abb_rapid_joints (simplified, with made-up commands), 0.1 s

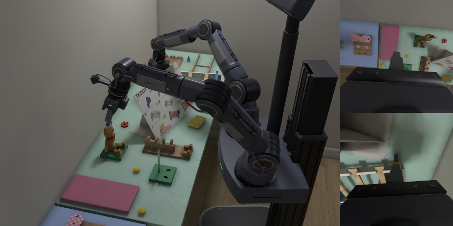R joints 51 42 13 62 -26 64 -114, 439 -609 100, 0 0 -100, 99 -16 1, 0. L joints -9 37 20 60 -34 74 12, 615 103 353, 33 -9 -94, -26 -97 0, 0. Torso joints 461. Base. Camera 412 1288 1191, -1 -82 -57, -100 2 0
T_ROB_R: MoveAbsJ [51.3,41.7,13.3,62.5,-26.1,64.4,-114.3], v10, fine, tool0;
T_ROB_R: g_MoveTo 0.0;
T_ROB_L: MoveAbsJ [-9.0,37.1,20.3,60.2,-34.1,73.7,12.1], v10, fine, tool0;
T_ROB_L: g_MoveTo 0.0;
Set_torso [460.7];
Set_base [0.0,0.0,0.0];

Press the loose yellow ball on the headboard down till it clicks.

T_ROB_R: MoveAbsJ [51.4,43.6,12.9,62.4,-26.4,62.9,-114.1], v80, fine, tool0;
T_ROB_L: MoveAbsJ [-9.1,37.5,20.3,59.7,-34.2,74.0,12.1], v20, fine, tool0;
Set_base [-0.1,0.0,0.0];
